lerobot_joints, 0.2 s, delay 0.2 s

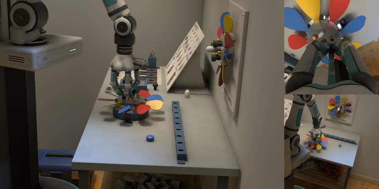R joints -12 19 132 0 29 167, 432 79 97, 0 0 -100, -91 -41 0, 18, tips 0 -18 147, 16 -5 146, 10 13 146, -10 13 147, -16 -6 147. Torso joints 633. Camera 1183 -1358 614, -40 86 -31, 90 43 3
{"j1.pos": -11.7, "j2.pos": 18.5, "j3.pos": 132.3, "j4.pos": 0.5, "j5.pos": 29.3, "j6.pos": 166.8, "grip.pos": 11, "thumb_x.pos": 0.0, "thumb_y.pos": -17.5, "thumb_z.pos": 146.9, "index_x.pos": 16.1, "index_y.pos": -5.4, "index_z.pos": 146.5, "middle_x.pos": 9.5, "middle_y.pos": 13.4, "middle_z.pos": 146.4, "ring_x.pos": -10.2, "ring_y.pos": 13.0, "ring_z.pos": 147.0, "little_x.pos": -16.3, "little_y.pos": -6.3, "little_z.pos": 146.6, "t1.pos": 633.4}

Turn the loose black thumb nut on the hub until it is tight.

{"j1.pos": -11.8, "j2.pos": 17.7, "j3.pos": 132.1, "j4.pos": -0.1, "j5.pos": 30.6, "j6.pos": 131.7, "grip.pos": 13, "thumb_x.pos": 0.0, "thumb_y.pos": -19.8, "thumb_z.pos": 146.1, "index_x.pos": 18.4, "index_y.pos": -5.6, "index_z.pos": 145.8, "middle_x.pos": 10.3, "middle_y.pos": 15.0, "middle_z.pos": 145.7, "ring_x.pos": -11.1, "ring_y.pos": 14.1, "ring_z.pos": 146.5, "little_x.pos": -17.1, "little_y.pos": -6.6, "little_z.pos": 145.9, "t1.pos": 633.4}
